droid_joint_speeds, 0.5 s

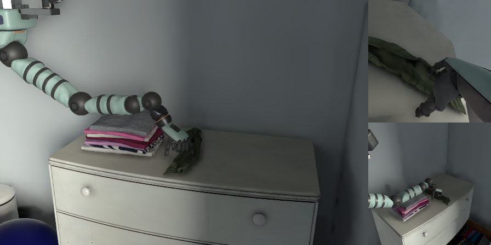R joints 5 55 49 0 -69 0, 758 -56 865, -4 1 -100, 99 -10 -4, 61, tips 15 -5 124, 25 99 125, 5 43 74, -11 40 66, -27 37 60. Torso joints 332. Base. Camera 1130 -1313 1447, -26 91 -32, 96 27 1

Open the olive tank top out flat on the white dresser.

[0.00, 0.11, -0.17, 0.02, -0.02, -0.01, 0.45, 0.000, 0.005, 0.001, 0.000, -0.002, 0.000, 0.000, 0.000, -0.002, 0.000, 0.000, 0.000, 0.000, 0.000, 0.000, 0.000, 0.000, 0.000, 0.000]
